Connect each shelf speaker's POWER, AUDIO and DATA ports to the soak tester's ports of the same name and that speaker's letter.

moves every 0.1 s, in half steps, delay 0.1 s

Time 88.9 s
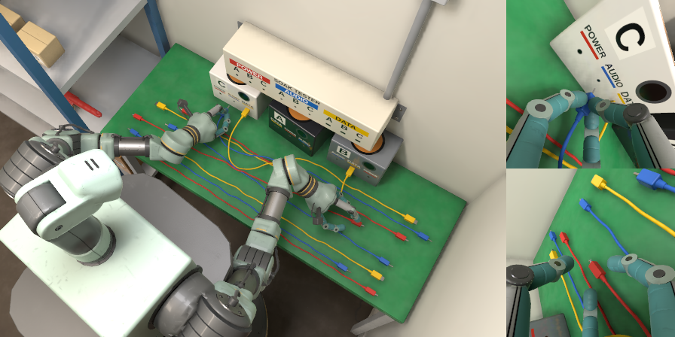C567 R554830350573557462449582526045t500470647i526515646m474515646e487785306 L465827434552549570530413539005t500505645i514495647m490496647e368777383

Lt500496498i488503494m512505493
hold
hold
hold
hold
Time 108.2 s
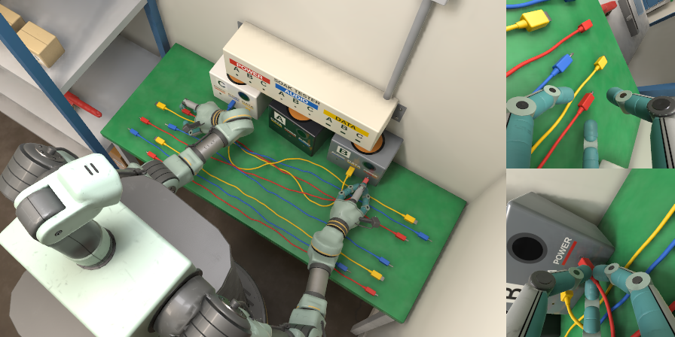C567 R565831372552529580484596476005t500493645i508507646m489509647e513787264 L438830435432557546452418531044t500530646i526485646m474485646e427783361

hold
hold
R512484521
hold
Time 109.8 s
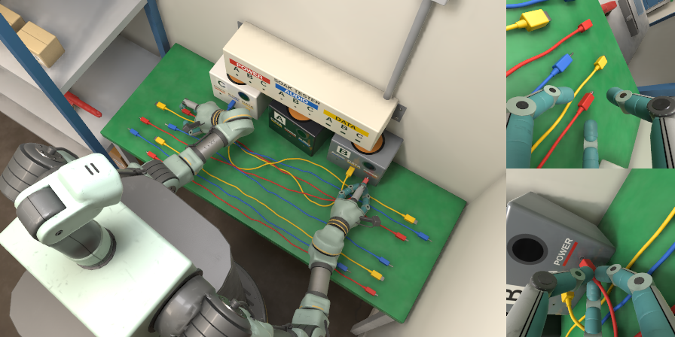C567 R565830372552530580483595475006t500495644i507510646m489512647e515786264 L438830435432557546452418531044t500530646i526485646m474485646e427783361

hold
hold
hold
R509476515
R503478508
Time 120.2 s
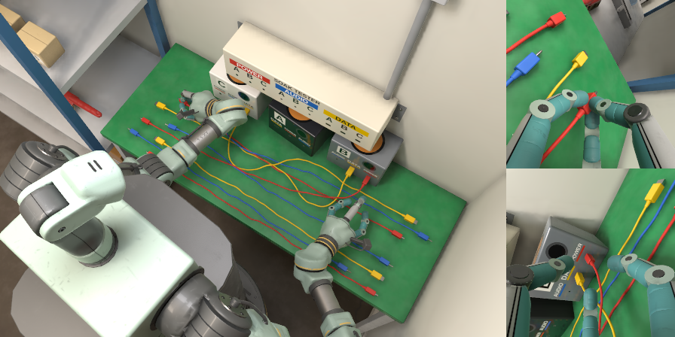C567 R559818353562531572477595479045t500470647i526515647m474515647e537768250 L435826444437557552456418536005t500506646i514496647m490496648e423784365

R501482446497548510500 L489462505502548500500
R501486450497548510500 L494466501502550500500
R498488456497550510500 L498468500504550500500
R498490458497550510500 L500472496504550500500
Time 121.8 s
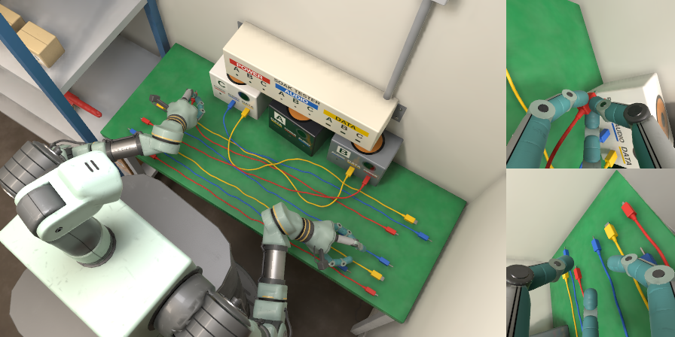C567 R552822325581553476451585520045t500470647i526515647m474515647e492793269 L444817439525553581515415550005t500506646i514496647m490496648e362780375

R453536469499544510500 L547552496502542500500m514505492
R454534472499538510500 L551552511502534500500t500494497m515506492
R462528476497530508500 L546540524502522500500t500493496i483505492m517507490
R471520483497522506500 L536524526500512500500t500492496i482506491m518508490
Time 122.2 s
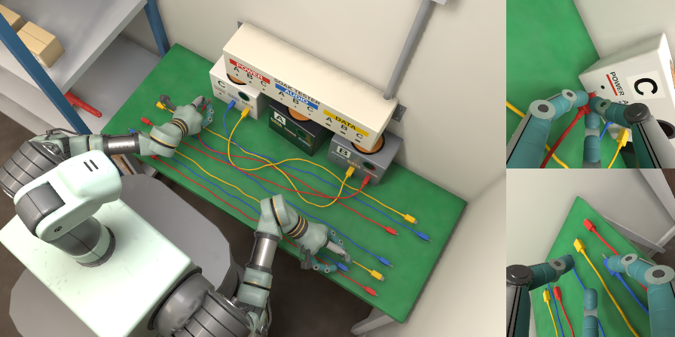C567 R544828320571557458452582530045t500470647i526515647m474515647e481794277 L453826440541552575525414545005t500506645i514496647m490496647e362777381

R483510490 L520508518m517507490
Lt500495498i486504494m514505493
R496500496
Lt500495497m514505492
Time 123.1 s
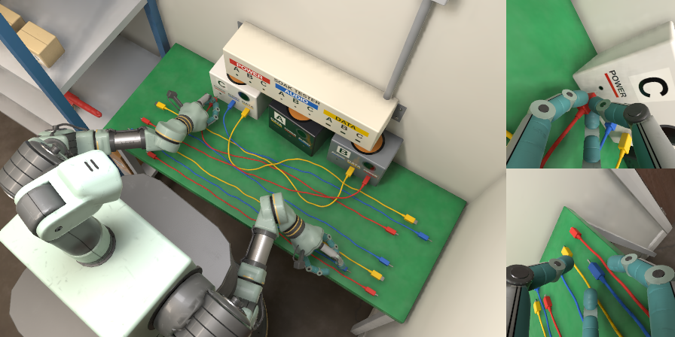C567 R541830318568557454452582532045t500470647i526515647m474515647e478794279 L455827443543552574526415545005t500506645i514496648m490496647e365777383

R504500496
hold
R502498498
hold
hold
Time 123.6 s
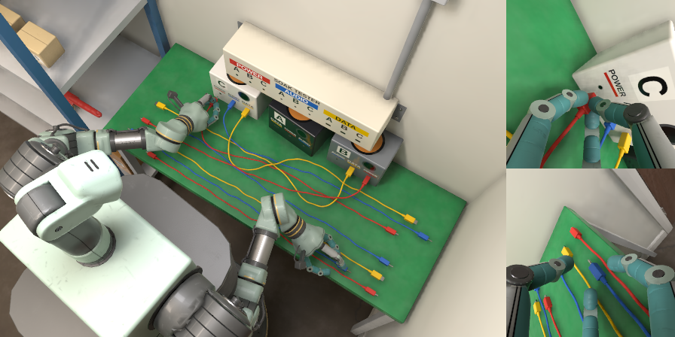C567 R542830318568557454452582532045t500470647i526515647m474515647e478794279 L455827442543552574526415545005t500506645i514496648m490496647e365777382

hold
L504496502500502500500
L507496509
L509496513
L511496511
L509496509i485504493
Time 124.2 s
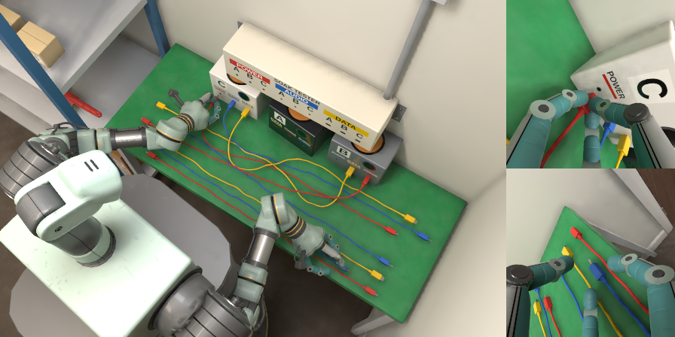C567 R542830318568557454452582532045t500470647i526515647m474515647e479794279 L456827444543552574527415545005t500506645i514496648m490496647e366776384

L507496507
hold
hold
Li483505491m516506491
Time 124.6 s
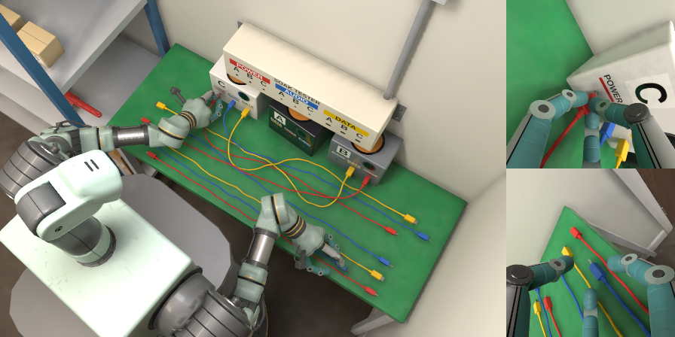C567 R542830318568557454452582532045t500470647i526515647m474515647e479794279 L457827445543552573527415545005t500506645i514496648m490496647e367776384

Lt500494497i482506491m517507490
Lt500493496i481506490m518508489
hold
L502496502502502498500t500488493i475510484m525511483
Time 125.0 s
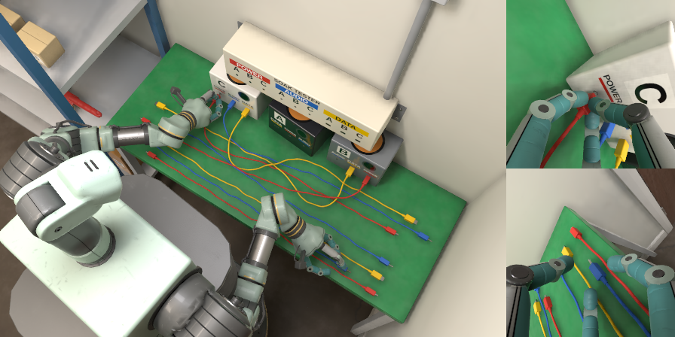C567 R542830318568557454452582532045t500470647i526515647m474515647e479794279 L458827445543552573527415545004t500506645i513496648m490496647e367776384

L506498505t500485491i471512480m528514479
L505498509i470512480m529514479
L507496509m529514478
hold
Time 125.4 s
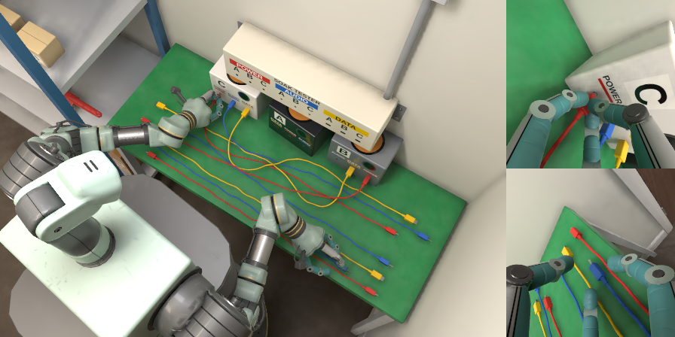C567 R542830318568557454452582532045t500470647i526515647m474515647e479794279 L458827446544551573526414544003t500504644i513496647m490496647e367776385

L507496509
L507496511i471512480
L509496511
L507494511
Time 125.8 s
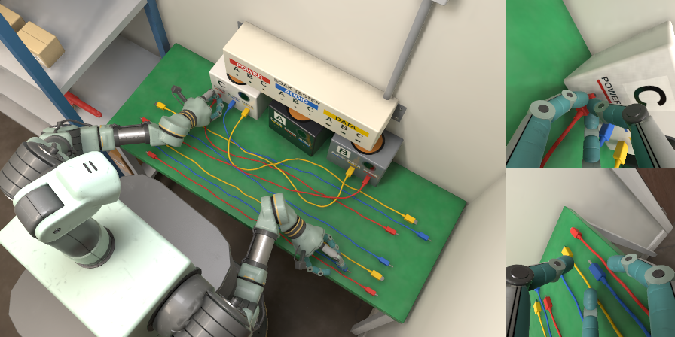C567 R542830318568557454452582532045t500470647i526515647m474515647e479794279 L458827446544552573527414544002t500503644i513496647m490496647e368776385

L507494511
L507494511
hold
hold
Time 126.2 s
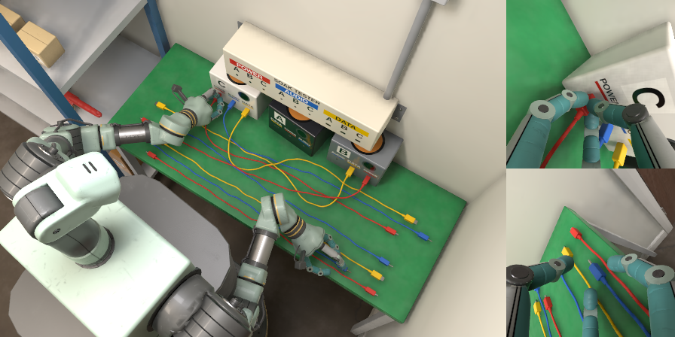C567 R542830318568557454452582532045t500470647i526515647m474515647e479794279 L459827447544552573527414544002t500503644i513496647m490496647e368776386

hold
hold
R509506495509500511500t500509500i493495500m508496500
R518514496516500520500t500502499i498498499m503499499
R527520495521502528500t500506498i492496497m508496497
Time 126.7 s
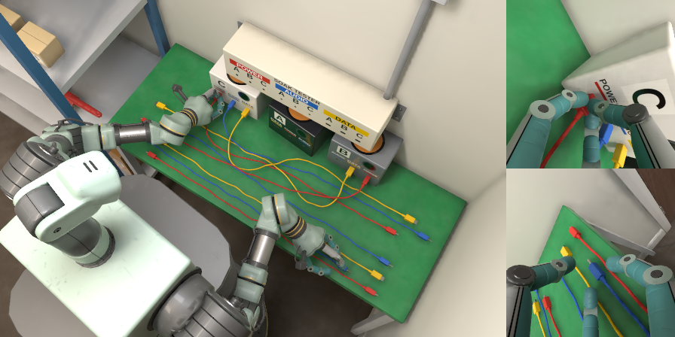C567 R543831318565562456449578535036t500475647i523513647m478513647e479794279 L459827447544552573527414544002t500503644i513496647m490496647e368776386

R526522496521500528500t500505500i495498500m504497500 Lt500488493i470511480m529514479
R522518496516500522500t500503501i498499501m502498501
R516514496t500503501i498499501m502499501
R512508499t500501500
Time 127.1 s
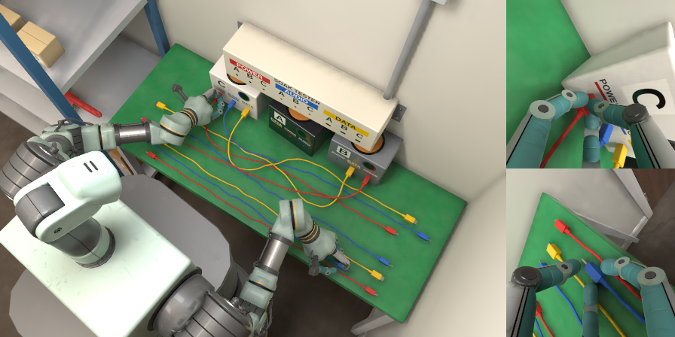C567 R547835318556574463439567542028t500478647i519511646m481511646e483794277 L459827447544552573527414544002t500504644i513496647m490496647e368776386

R510504503t500506498i493496497m507496497
R508502505t500502499i499499499m501499499
R507502507t500505499i494497498m505497498
R504506504t500499501i501500501m499500501 Lm530513478
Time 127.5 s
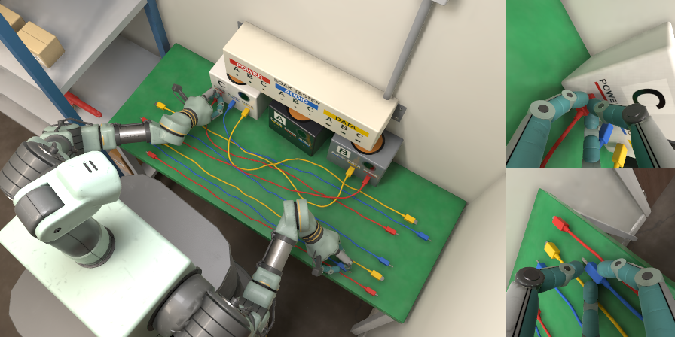C567 R548836318555574463439567542020t500482645i516509645m485509645e484794277 L459827447544552573527414544002t500504644i513496647m490496647e368776386

R502508502t500503499i496497499m505497499
Rt500507497i491495496m509495496
Rt500498501i502502502m497502502
Ri504504502
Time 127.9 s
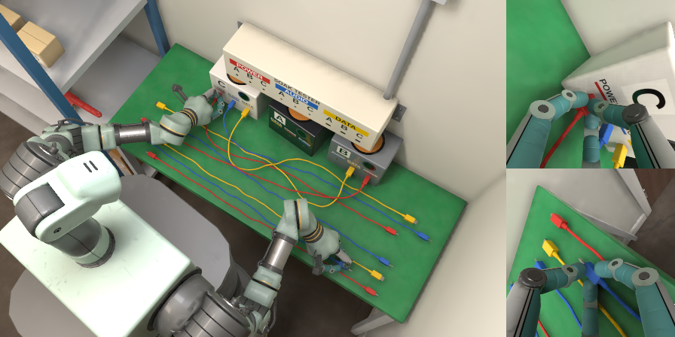C567 R548837319555574463439567542011t500487644i513506644m488506644e485793278 L459827447544552573527414544002t500503644i513496647m490495647e368776386

Ri504505503m495505503
Ri504505503m495504502
Ri504505503
Rt500505500i503503501m502499501 L502494502t500494497i483506492m516507491
R500506498498500502500i502502501 L500496498t500499500i499500500m501500500
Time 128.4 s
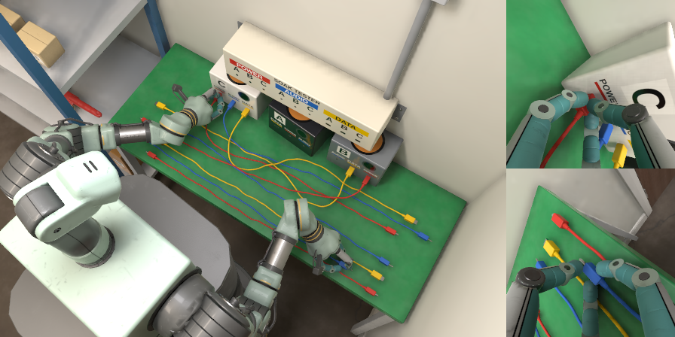C567 R548836319556574463439567542019t500481647i514508646m485508646e485793278 L459827447544552573527414544003t500503644i513496647m490495647e368776386

Rt500505500m503498501 L499496494t500501500i501499500m499499500
R498506496t500505500m504499500 L497496492t500503499i502499499m498499499
Rt500505500i501503501m505499500 L495494487500502500500t500504499i502499499m498499499
Rt500505500m500502500 L490490481t500510501i505496499m494497499
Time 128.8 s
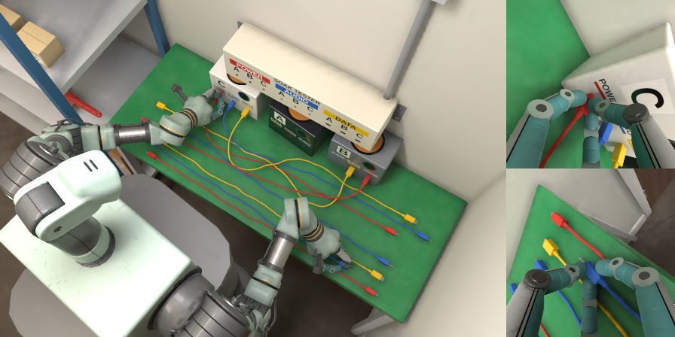C567 R548837320555574462439567542012t500488647i516506646m488505647e485793279 L459827447544551573526414544008t500506644i516495647m488494647e368776385

Rt500502499i497501500m504500499 L486484475t500519502i511491499m488492499
R499506494t500506497i492498498m508497496 L483480470t500520502i511491500m487492500
Ri492498497m509496496 L483476468i507494500
Rt500506497i492498497m510496496 L481476464
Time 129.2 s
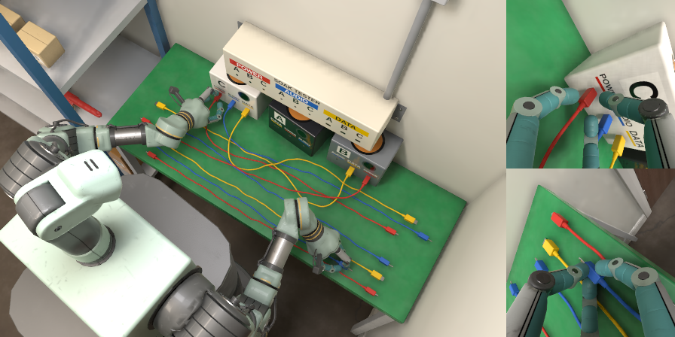C567 R548837319555574462439567542009t500490647i514506646m489505646e485793279 L456825443545551573527414544039t500526646i525486647m476487647e363775384

R501500494t500507496i491498496m510496495 L481474466t500502500i500499500
R501492494t500508496i491497496m511496494 L481476468t500501500
R501482494 L485476472
R500470496 L486480475
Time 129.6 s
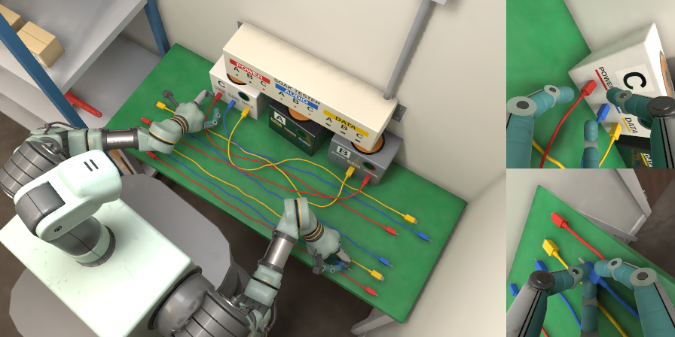C567 R548836319555574462439567542007t500492645i514506646m490504646e484793278 L453821438545552573527414544044t500530646i526485647m473485647e359775382

R500464498 L490484479
R498462498
R498470498
R500480498
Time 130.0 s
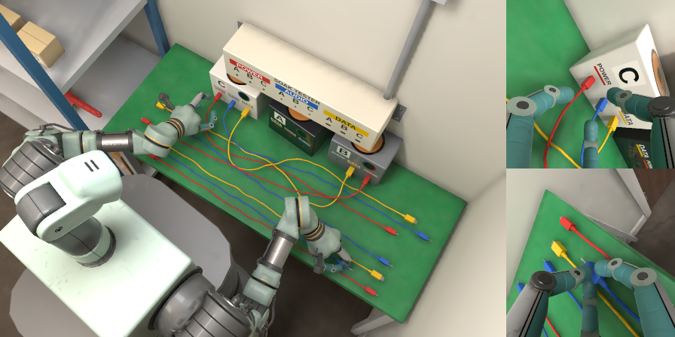C567 R548831319555574462439567542006t500493645i514506646m490505646e483793280 L451819435545551573527414544045t500530646i526485647m473485647e357774381

hold
hold
hold
Rt500505497i489496495m512494493
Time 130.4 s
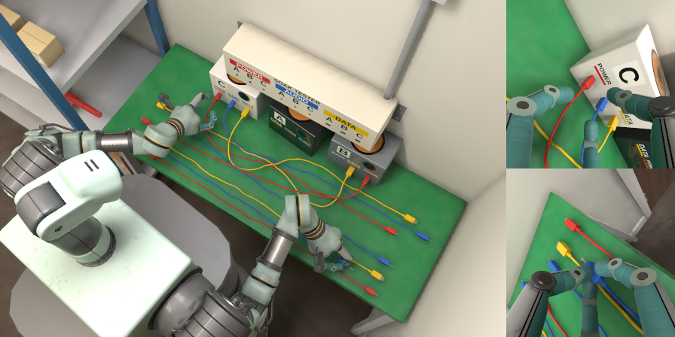C567 R548830319555574462439567542006t500493645i514506646m490505646e483793280 L451819435545551573527414544045t500530646i526485647m473485647e357774381

Rt500507496i487495493m514493492 Le503492514
Le503482528
Le506474541
Rm515493492 Le508470545
R500498500 L498496496500498500500e508472539
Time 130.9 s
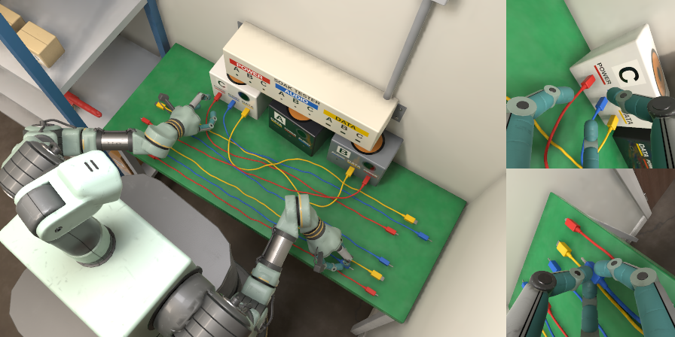C567 R548830319555574462439567542005t500494644i514505645m490504646e483793280 L452819435545551573527414544045t500530646i526485647m473485647e357772385

R497494506500494500500 L495492489500492500500e508488521
R497490514500486500500 L490486479500486500500
R496484526502474498500e520502482 L483478468500478500500
R495480534502466498500 L478472460498470500500
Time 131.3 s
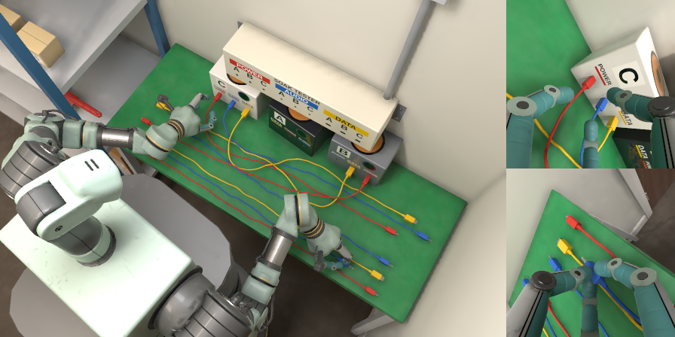C567 R548829321557574464437567539005t500494644i514505645m490504647e484794279 L450818433541551575524414545045t500530646i526485647m473485647e358770388

R492478545502458498500 L474468453498462500500
R493478552502454496500 L475468451498456500500
R493480558502452496500 L472468453498454500500
R492484560500452496500 L474470459498452500500
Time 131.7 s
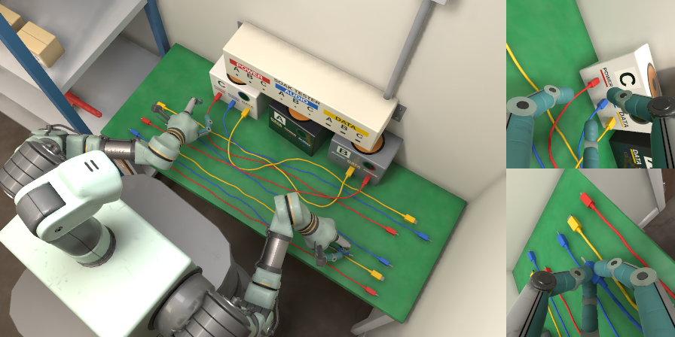C567 R547825329565573480431568524005t500494644i514505645m490504647e489793274 L446813426525552581514415551045t500530646i526485647m473485647e362779377

R490486561500452496500 L475474465498452500500
R490488563500450496500 L477478470500452500500
R490488565502450498500 L478480476500452500500
R492490566502450498500 L482484482500452500500
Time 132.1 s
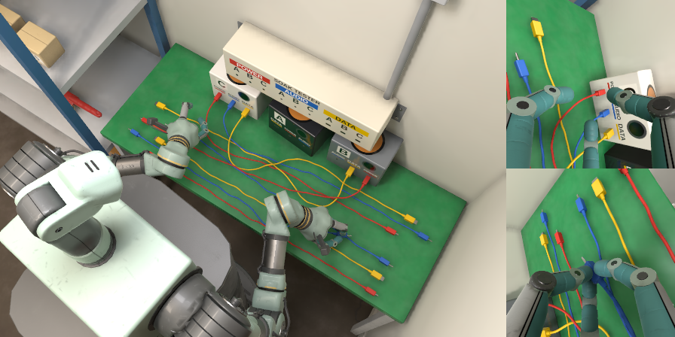C567 R546823341570572499428570503005t500494644i514505645m490504647e497792272 L441809421502553584499416553045t500530646i526485647m473485647e372788363

R492492566502450498500 L485486491498452500500
R492494568500450496500 L486490497498454500500
R490496567500450496500t500506497i486496494m515494491 L488496501498454500500
R490498567502452496500 L487502505498454500500
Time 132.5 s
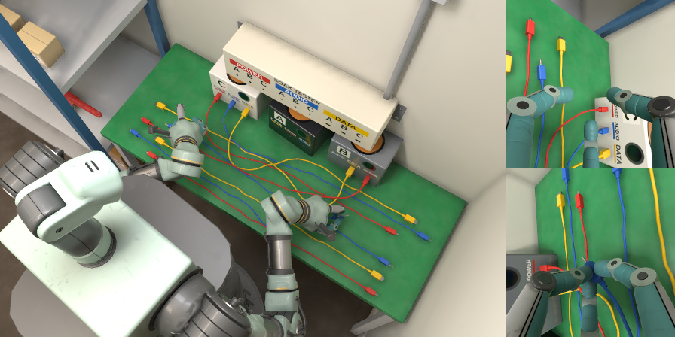C567 R545822353568571519431571483005t500494644i514505645m490504647e507789272 L438808420479554581484416552045t500530646i526485647m473485647e386793353

R490498567502452496500 L487508507498452500500
R490500567502450496500 L487514507498452500500
R490500567500450496500 L485522507498452500500
R488502565500450498500 L485530507498454500500
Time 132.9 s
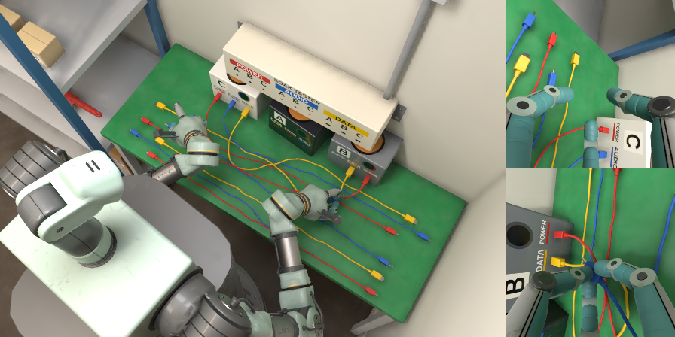C567 R543823365562569538441573465005t500494644i514505646m490504646e518784273 L435810421458556572470417547045t500530646i526485647m473485647e400794348

R486504561502450498500 L483538506498454500500
R487510557502452498500 L483544506498454500500e566486506
R489514555502456498500 L482552504498454500500e561484518
R495518552500462498500 L482556504498454498500e554482527
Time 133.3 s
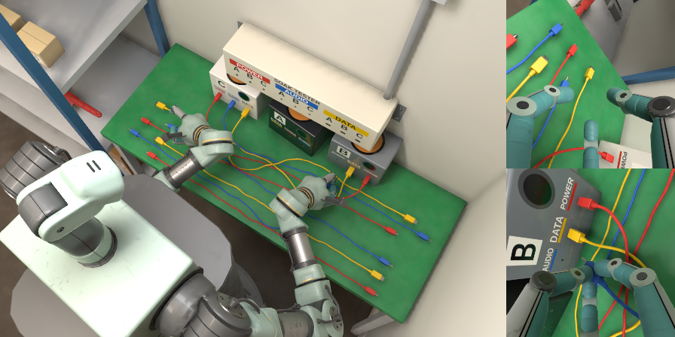C567 R541824376550568554454574451005t500494644i514506646m490504646e526778276 L432816421440556557459417538045t500530646i526485647m473485647e411792348

R506516547500474498500 L482558504498458498500e547482529
R512510539500484498500i486495493m516494491 L484554504498464498500e539482532
R511502527 L486544503498472500500
L490532501498480500500
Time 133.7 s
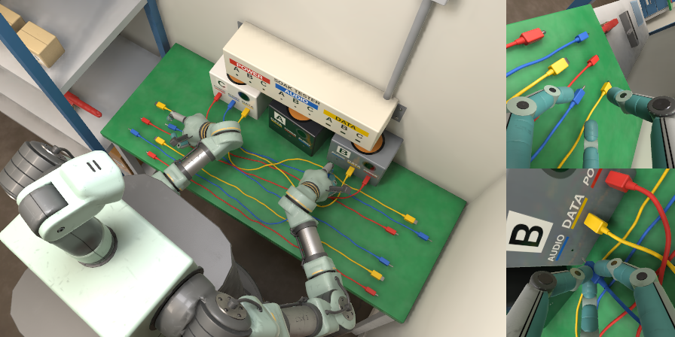C567 R541827383542567561462574445005t500494644i514505646m490504647e530775279 L430825422430557543451418529045t500530646i526485647m473485647e417790351

L492518497
hold
L496500498500498498500
hold
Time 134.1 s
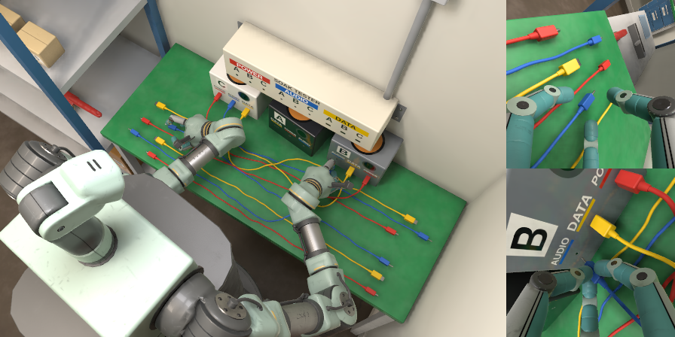C567 R542827385541567562463574444005t500494644i514505646m490504647e530775281 L428830422426557536449418525045t500530646i526485647m473485647e420788353

hold
hold
Rt500505498
L498498500
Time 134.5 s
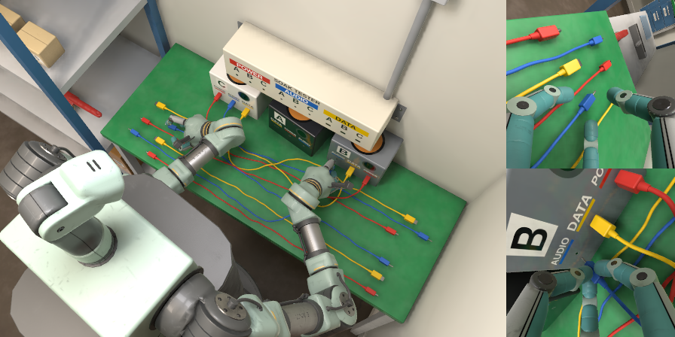C567 R542827385541567562463574444005t500494645i514505646m490504647e530775281 L428830422426558536448418525045t500530646i526485647m473485647e420788353

R494498499
L496498500
Ri485495492m517495490
hold
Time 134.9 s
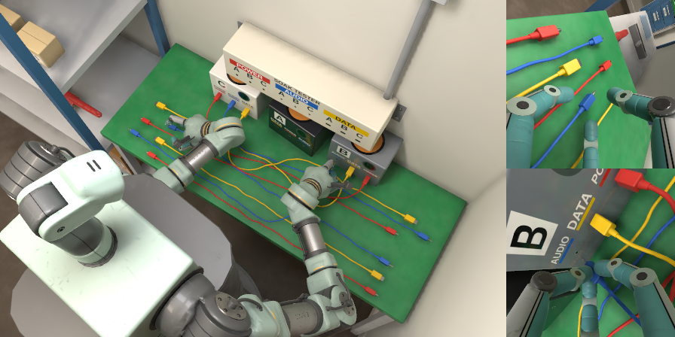C567 R542827385541567562463574444005t500494645i514505646m490505647e530775281 L428830422426558536448418525045t500530646i526485647m473485647e420788353

L498498500
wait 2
R500496502500498500500
R505494509500496500500
R509494511
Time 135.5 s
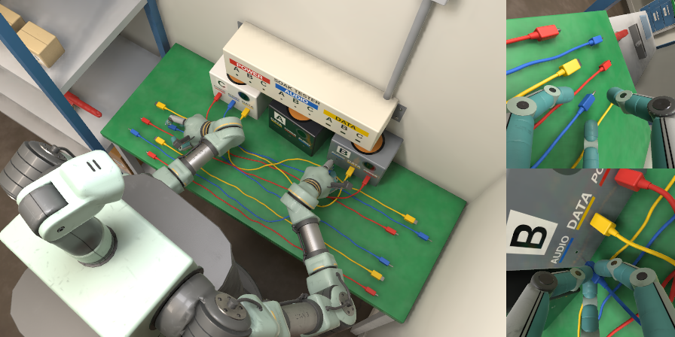C567 R542827385541567562463574444005t500494645i514505646m490505647e530774281 L428830422426558536448418525045t500530646i526485647m473485647e420788353

R511494513500496500500
R509496511
R505496511
R501496506
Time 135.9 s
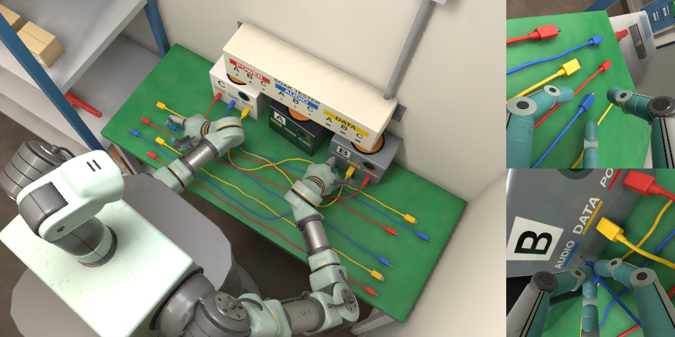C567 R544827388540567563464574443005t500494645i514505646m490505647e531773283 L428830422426558536448418525045t500530646i526485647m473485647e420788353

R500496504
hold
hold
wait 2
R500498502502500498500t500510494i478492487m523490484
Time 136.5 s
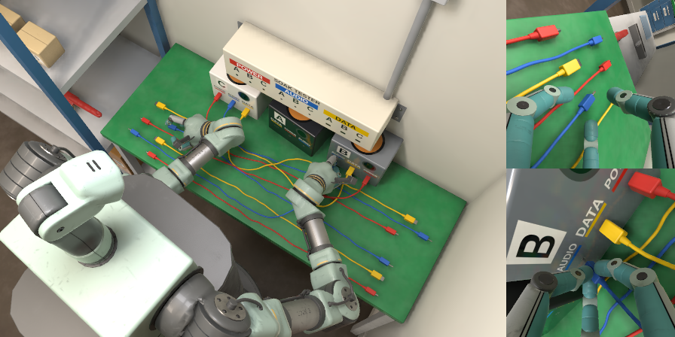C567 R544827388540567563464574443005t500494645i514506646m490505647e531773283 L428830422426558536448418525045t500530646i526485647m473485647e420788353

R501498506504502498500t500512492i475490483m526488480
R503500508504502496500i474490483m527488480
R503498508
R503498506502500498500t500511494
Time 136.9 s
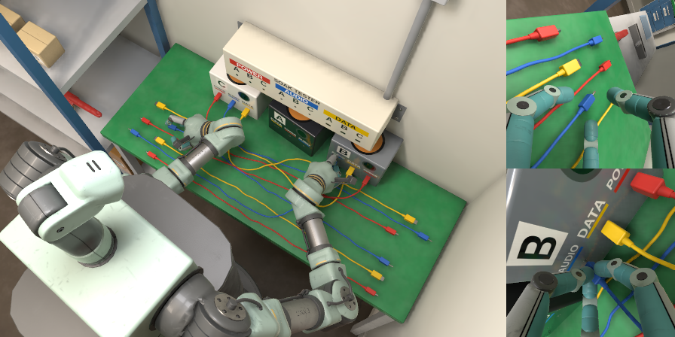C567 R544827389541565564464576445003t500496644i513505645m491504646e530774284 L428830422426558536448418525045t500530646i526485647m473485647e420788353

R505498509
R505498509m527488480
R507496511
hold
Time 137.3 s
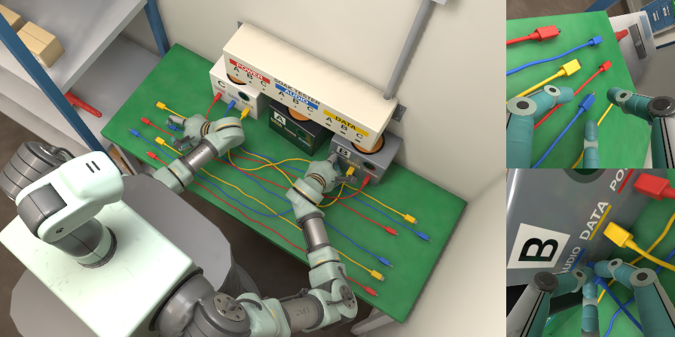C567 R545827390541565564465576445003t500496644i513506645m491505646e530773284 L428830422426558536448418525045t500530646i526485647m473485647e420788353

R507496511
hold
hold
R504496504
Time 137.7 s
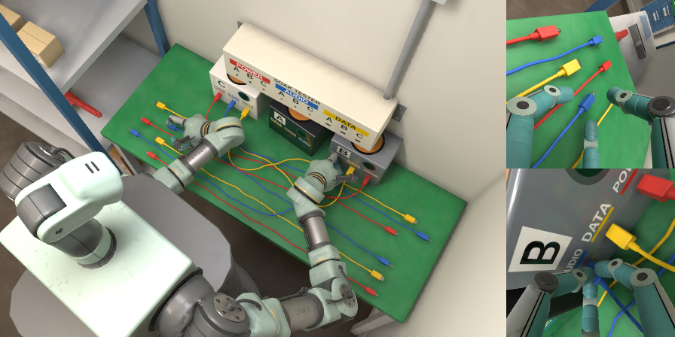C567 R545827391541565564464576445003t500497644i513506645m491505646e531773285 L428830422426558536448418525045t500530646i526485647m473485647e420788353

hold
Rt500509495m527488480
R502496504
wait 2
L493508511t500496500i495503500m505502500
L488516523t500491500i492505500m508504500
L485522529500502500500t500497499i495503498m506503498
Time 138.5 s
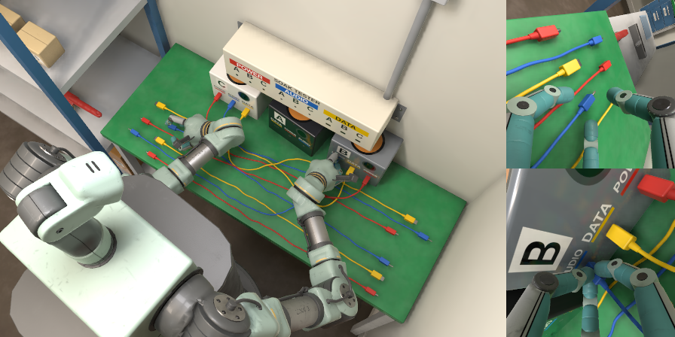C567 R545827391541565564464576445003t500496644i513506645m491505646e531773285 L428831423426557536448418525040t500528646i524486647m476486647e419788355

L485524527t500498501i498501500m503502500
L486520519t500496500i496502500m504502500
L489516513500500500500t500496501i497502501
L493508507t500499500i499500500m501501500
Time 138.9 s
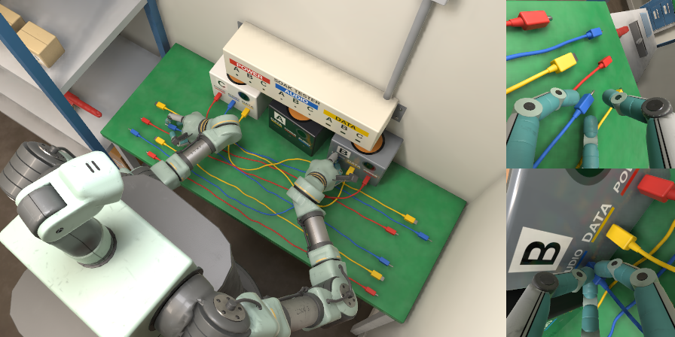C567 R545827391541565564464576445003t500496644i513506645m491505646e531773285 L425835427426557536449418525028t500522647i519489647m481489647e418787359

Ri474490483m528489479 L497504506t500495498i494503497m506504497
L500502504t500499500i499500500m501500500
L500504504t500496498i495503498m505503498
L500504504t500493497i491505496m508505496
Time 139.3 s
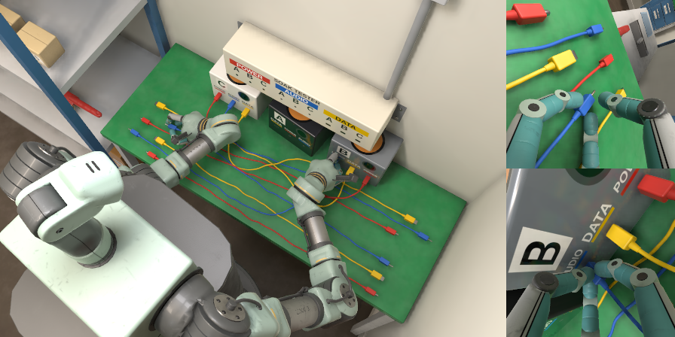C567 R545827391541565564464576445003t500497644i513506645m491505646e531773285 L425836428426557536449418525021t500519646i516491646m485491646e418787360

L500506502t500490496i487507494m511507494
L498506502t500493497i490505495
Lt500507504i504495503m495495504
Lt500509504m494492504
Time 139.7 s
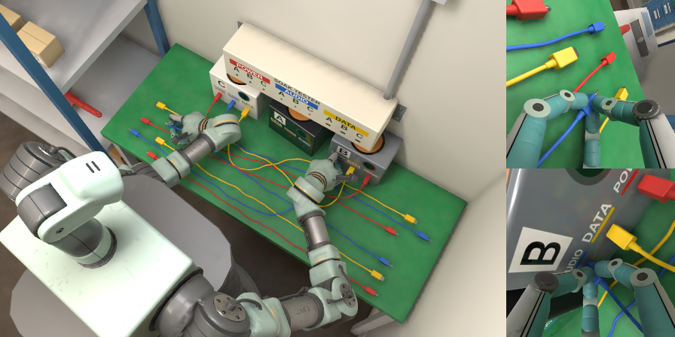C567 R545827391541565564464576445003t500497644i513506645m491505646e531773285 L425837428426557536449418525008t500510642i513496644m488496643e418787360

Rt500508495 Li505492504m493492504
Li505492503
Li505492503m495494503
R500496502t500504498i486495493m516494491 Lt500496500i497499501m502500501
